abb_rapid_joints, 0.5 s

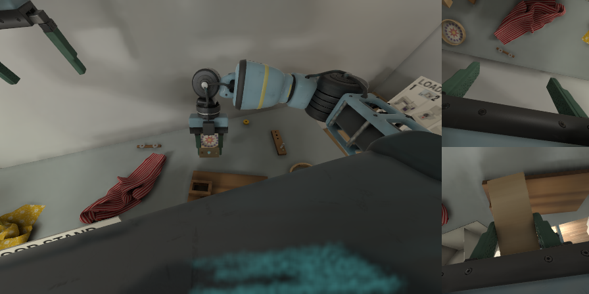R joints 98 24 -84 93 -75 93 83, 405 -54 161, -44 13 -89, -23 -97 -3, 56. L joints 124 37 -74 84 99 -115 51, 518 235 416, 0 0 -100, 0 100 0, 110. Torso joints 456. Base. Head -16 57. Camera 151 -19 578, 52 -15 -84, -28 -96 0
T_ROB_R: MoveAbsJ [97.5,23.6,-84.0,93.0,-74.6,93.1,82.7], vmax, fine, tool0;
T_ROB_R: g_MoveTo 55.6;
T_ROB_L: MoveAbsJ [124.3,37.1,-73.9,84.0,99.4,-115.1,50.7], vmax, fine, tool0;
T_ROB_L: g_MoveTo 110.0;
Set_torso [455.8];
Set_base [0.0,0.0,0.0];
Set_head [-16.1,57.2];

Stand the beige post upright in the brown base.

T_ROB_R: MoveAbsJ [88.9,19.6,-81.6,91.3,-63.0,89.6,88.1], vmax, fine, tool0;
T_ROB_R: g_MoveTo 40.2;
Set_base [-0.1,0.0,0.0];
